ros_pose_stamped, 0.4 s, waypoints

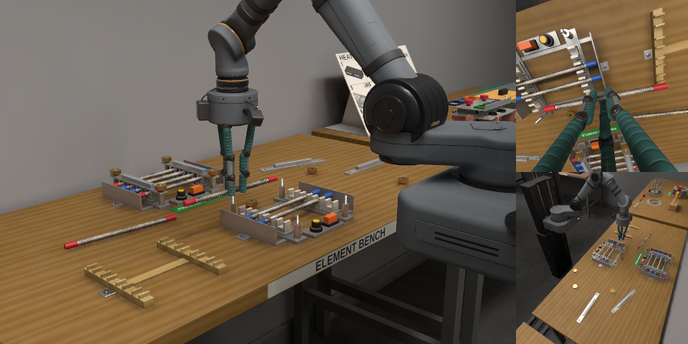R 564 106 95, 0 1 -100, -46 89 1, 19. Base. Camera -299 936 487, 66 -69 -29, -72 -69 -1
pose: {position: {x: 0.5640, y: 0.1062, z: 0.0949}, orientation: {x: -0.234, y: 0.972, z: 0.004, w: 0.002}}
gripper: {position: 0.0194}
base: {forward: 0.0000, left: 0.0000, turn_left: 0.000}

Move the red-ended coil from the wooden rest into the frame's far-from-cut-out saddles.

pose: {position: {x: 0.5687, y: 0.0002, z: 0.0883}, orientation: {x: -0.252, y: 0.968, z: 0.000, w: 0.002}}
gripper: {position: 0.0000}
base: {forward: 0.0000, left: 0.0001, turn_left: 0.000}
